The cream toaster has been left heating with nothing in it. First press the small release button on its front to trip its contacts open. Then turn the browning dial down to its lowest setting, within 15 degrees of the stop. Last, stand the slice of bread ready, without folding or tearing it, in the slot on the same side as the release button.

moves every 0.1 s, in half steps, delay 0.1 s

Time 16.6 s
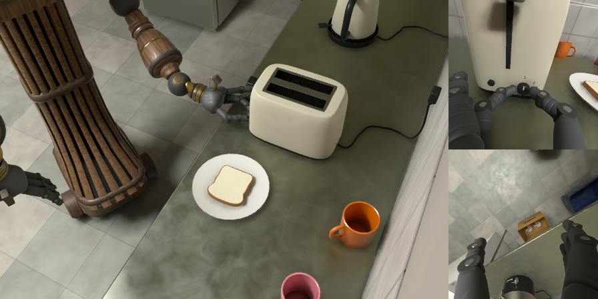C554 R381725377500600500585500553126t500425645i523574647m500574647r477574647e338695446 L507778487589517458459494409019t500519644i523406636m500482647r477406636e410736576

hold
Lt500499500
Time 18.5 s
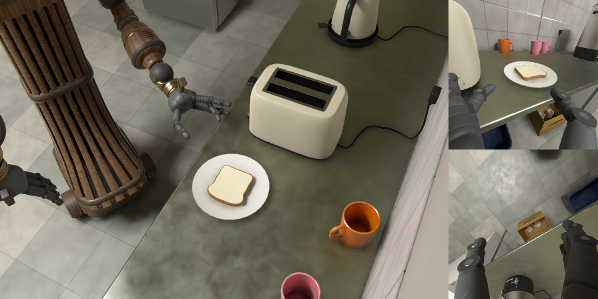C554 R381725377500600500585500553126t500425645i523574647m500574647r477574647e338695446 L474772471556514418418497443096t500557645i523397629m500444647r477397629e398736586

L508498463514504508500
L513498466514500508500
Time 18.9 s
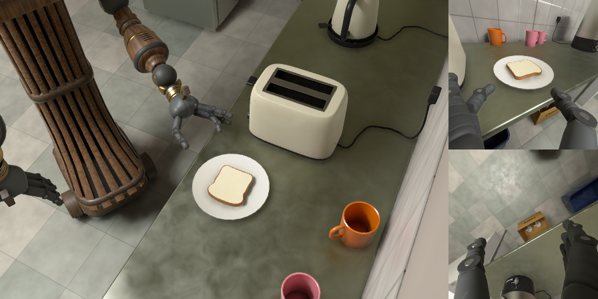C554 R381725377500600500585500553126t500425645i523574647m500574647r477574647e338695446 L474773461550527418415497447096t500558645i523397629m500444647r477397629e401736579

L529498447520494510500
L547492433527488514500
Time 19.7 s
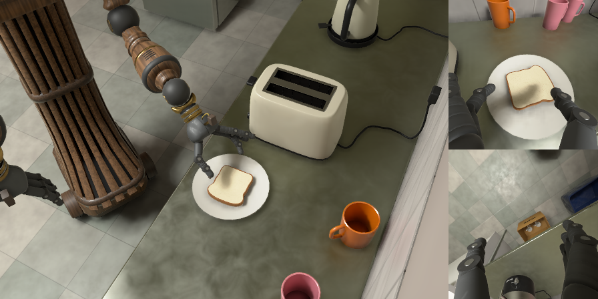C554 R381725377500600500585500553126t500425645i523574647m500574647r477574647e338695446 L492770436555561442427501432096t500558645i523397629m500444647r477397629e415730543

L507496457526480511500
L497500466525482508500
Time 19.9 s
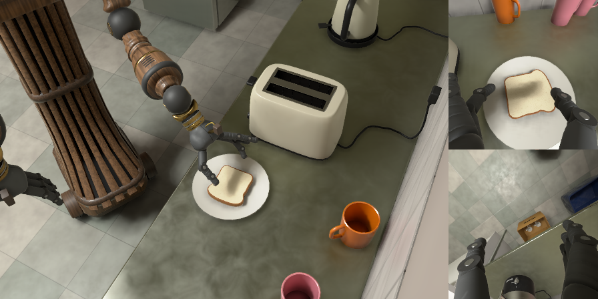C554 R381725377500600500585500553126t500425645i523574647m500574647r477574647e338695446 L494770431556568453433504426096t500558645i523397629m500444647r477397629e418724532

L493502477520486505500
L493500489512490503500
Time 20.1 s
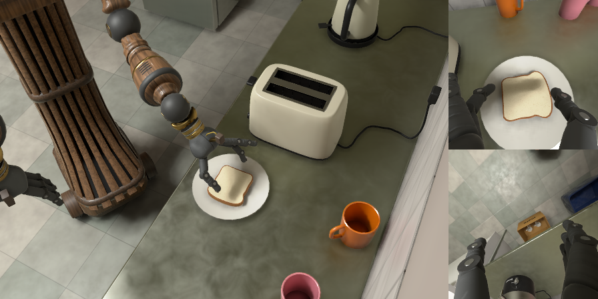C554 R381726377500600500585500553126t500425645i523574647m500574647r477574647e338695446 L494770427557574464438510422096t500558645i523397629m500444647r477397629e420718523

L495500497
hold
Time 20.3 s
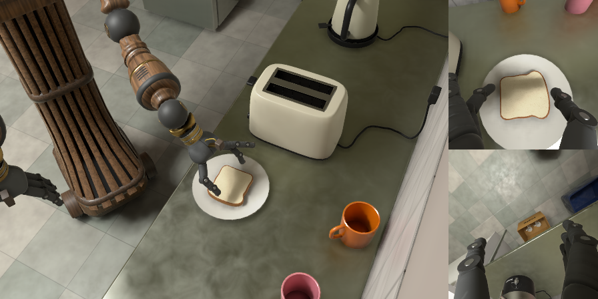C554 R381726377500600500585500553126t500425645i523574647m500574647r477574647e338695446 L493771425557576470441513420096t500558645i523397629m500444647r477397629e420715519

hold
hold
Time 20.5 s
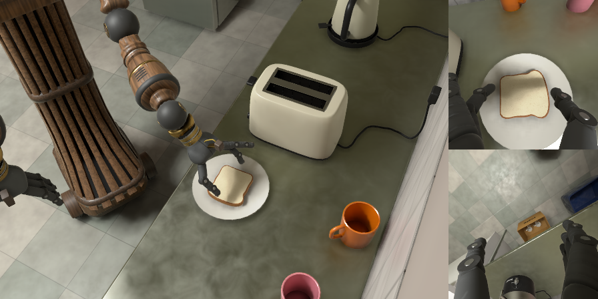C554 R381725377500600500585500553126t500425645i523574647m500574647r477574647e338695446 L493771426557576471441513420096t500558645i523397629m500444647r477397629e420714518

hold
Lt500503501i500504504m500497501r500504504
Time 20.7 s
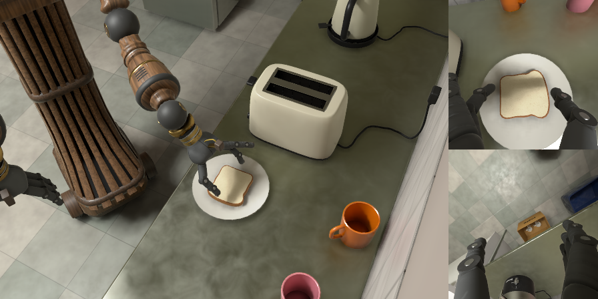C554 R381725377500600500585500553126t500425645i523574647m500574647r477574647e338695446 L493771426557576471441513420096t500558645i523397629m500444647r477397629e420714518

L500498500t500509502i500513510m500492501r500513510
Lt500514501i500522515m500487501r500522515
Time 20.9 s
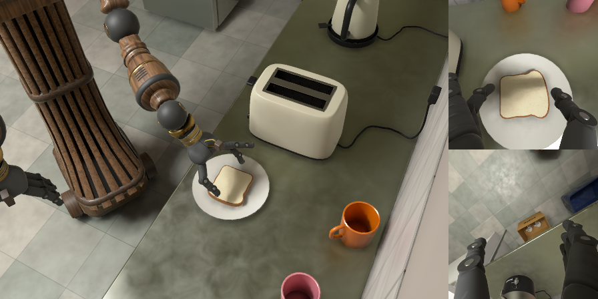C554 R381725377500600500585500553126t500425645i523574647m500574647r477574647e338695446 L493771425557576470441513420100t500559645i523399630m500442647r477399630e420714518

Lt500513500i500521513m500486499r500521513
Li500518509r500518509
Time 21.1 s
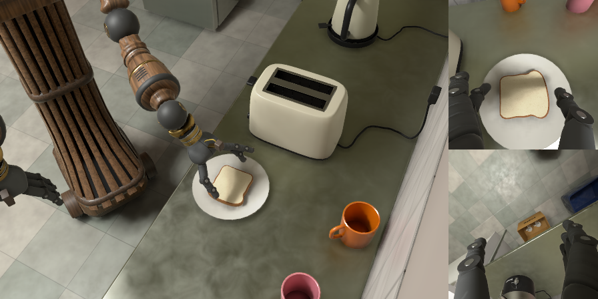C554 R381725377500600500585500553126t500425645i523574647m500574647r477574647e338695446 L493770425557576470441513420117t500568646i523412640m500433648r477412640e421714518

Lt500506498
Lt500504499
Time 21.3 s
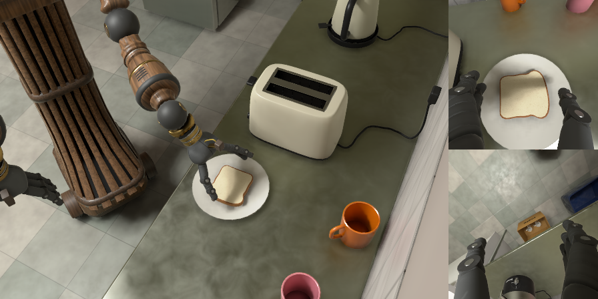C554 R381725377500600500585500553126t500425645i523574647m500574647r477574647e338695446 L493771425557576470441513420126t500573646i523423645m500427647r477423645e421714518

hold
L500500500t500497500i500505500m500504500r500505500
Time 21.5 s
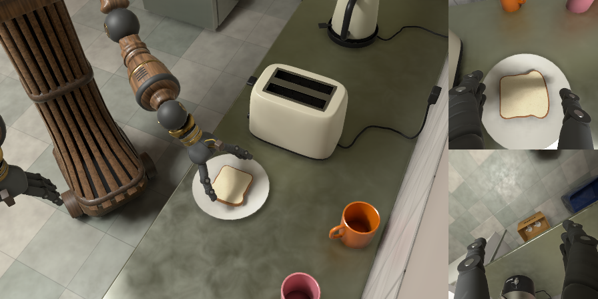C554 R381725377500600500585500553126t500425645i523574647m500574647r477574647e338695446 L493771425557576470441513420126t500575645i523426646m500427646r477426646e421714518

L505506499t500495500i500505500m500505500r500505500
L509512496t500495500i500505500m500505500r500505500
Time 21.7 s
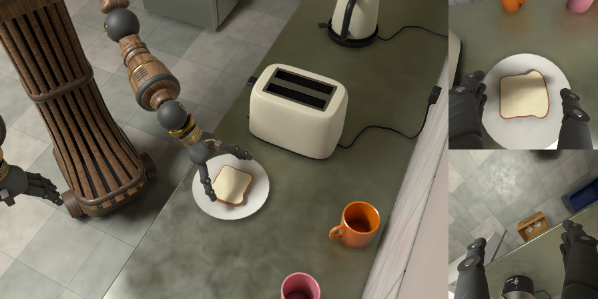C554 R381725377500600500585500553126t500425645i523574647m500574647r477574647e338695446 L493771425557576470441513420126t500574645i523429647m500429647r477429647e421714518

L515520495t500497500i500501500m500501500r500501500
L516528493i500501500m500501500r500501500
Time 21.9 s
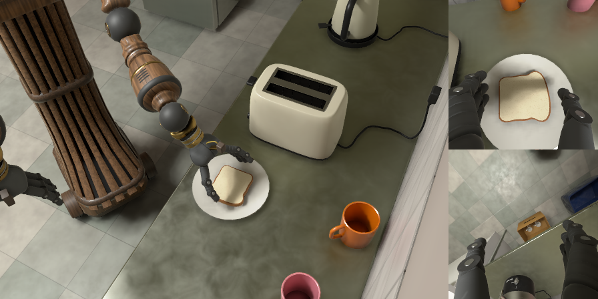C554 R381725377500600500585500553126t500425645i523574647m500574647r477574647e338695446 L494773425557576470441513420121t500570645i523431647m500432647r477431647e422713517

L516528493t500498500i500502500m500501500r500502500
L510526494t500499500i500501500r500501500
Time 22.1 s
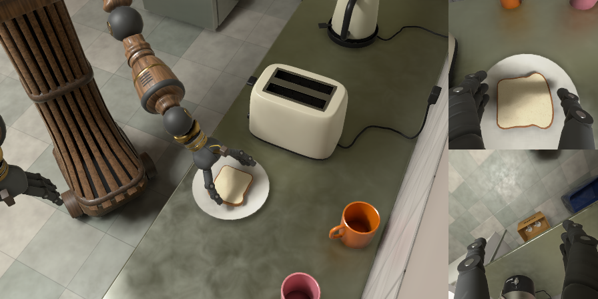C554 R381725377500600500585500553126t500425645i523574647m500574647r477574647e338695446 L496776424557576471441513420120t500569645i523432647m500432647r477432647e424711515

L504520498i500501500r500501500
L499516502t500499500m500501500
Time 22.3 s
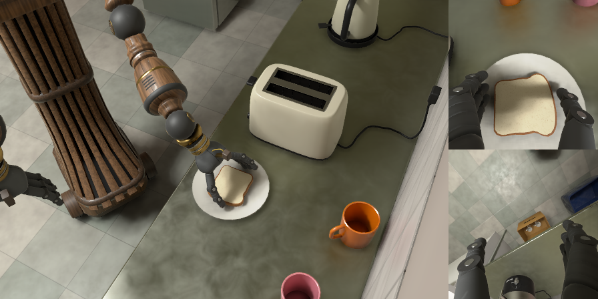C554 R381725377500600500585500553126t500425645i523574647m500574647r477574647e338695446 L497779423557576471441513420118t500569645i523433647m500433647r477433647e426708513

L498510503t500498500i500503500m500503500r500503500
Lt500491500i500510500m500505500r500510500
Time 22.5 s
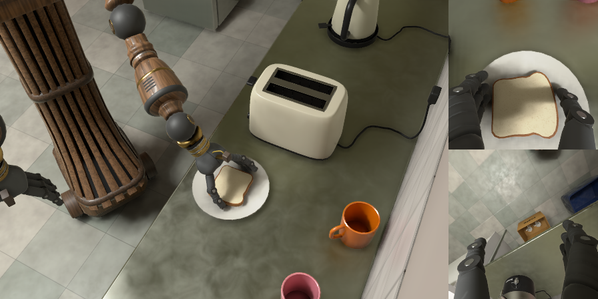C554 R381725377500600500585500553126t500425645i523574647m500574647r477574647e338695446 L497780423557576470441513420117t500568645i523433647m500434647r477433647e427707513

L499502502502502501500t500494500i500504500r500504500
Lt500497500i500504500m500504500r500504500
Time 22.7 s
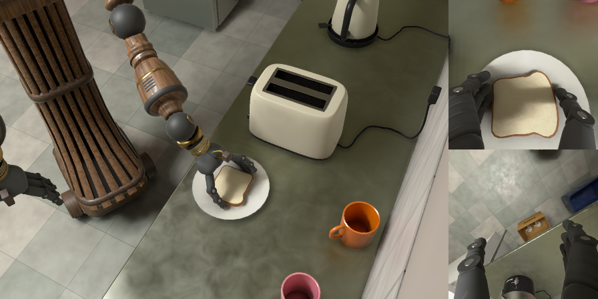C554 R381725377500600500585500553126t500425645i523574647m500574647r477574647e338695446 L497781424557577470441513420109t500564646i523439647m500437647r477439647e427707513

Lt500499500i500503500m500504500r500503500
Lm500504500
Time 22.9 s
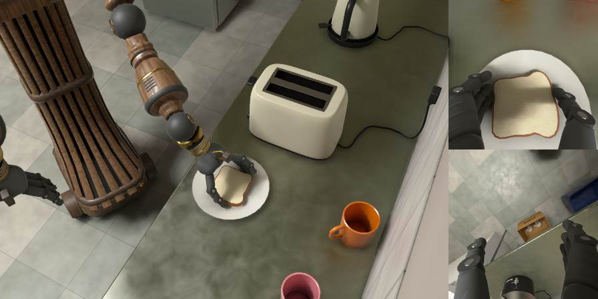C554 R381725377500600500585500553126t500425645i523574647m500574647r477574647e338695446 L497781424557577470440513421106t500563646i523440647m500439647r477439647e427707513

Lt500498500
L497500501i500499500m500499500r500499500
L495498504501502498500i500501500m500501500r500501500
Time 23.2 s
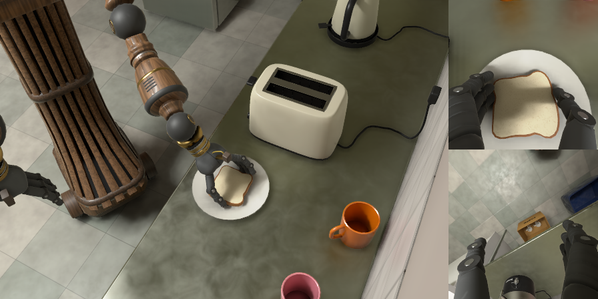C554 R381725377500600500585500553126t500425645i523574647m500574647r477574647e338695446 L497781424557577470440513421102t500562646i523442647m500442647r477441647e427707513

L489498510501504498500
L482498519501508498500
